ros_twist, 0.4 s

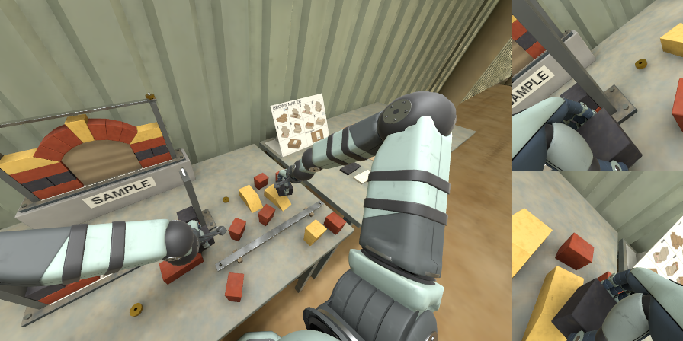R 488 -412 89, 0 0 -100, 94 -33 0, 52, tips 13 7 105, 17 71 105, 3 71 105, -10 71 102. L 458 -50 79, 2 -24 -97, -100 -8 0, 52, tips 13 -7 105, 18 -72 105, 3 -72 105, -11 -72 102. Base. Head -32 41. Camera 126 -48 616, 64 -40 -65, -53 -85 0

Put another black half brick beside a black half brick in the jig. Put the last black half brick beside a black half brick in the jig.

right_twist: {linear: {x: 0.010, y: 0.226, z: 0.044}, angular: {x: 0.00, y: 0.00, z: 0.15}}
right_gripper: {position: 0.037}
right_thumb: {thumb_x: -0.002, thumb_y: -0.017, thumb_z: 0.006}
right_index: {index_x: 0.002, index_y: 0.008, index_z: 0.002}
right_middle: {middle_x: 0.002, middle_y: 0.003, middle_z: 0.002}
right_ring: {ring_x: 0.000, ring_y: 0.000, ring_z: 0.000}
left_twist: {linear: {x: 0.028, y: 0.144, z: 0.040}, angular: {x: 0.00, y: 0.00, z: -0.04}}
left_gripper: {position: 0.037}
left_thumb: {thumb_x: -0.002, thumb_y: 0.017, thumb_z: 0.006}
left_index: {index_x: -0.002, index_y: -0.009, index_z: 0.002}
left_middle: {middle_x: 0.001, middle_y: -0.002, middle_z: 0.002}
left_ring: {ring_x: 0.000, ring_y: 0.000, ring_z: 0.000}
cmd_vel: {linear: {x: 0.000, y: 0.000}, angular: {z: 0.000}}
head: {pan: 0.00, tilt: 0.00}
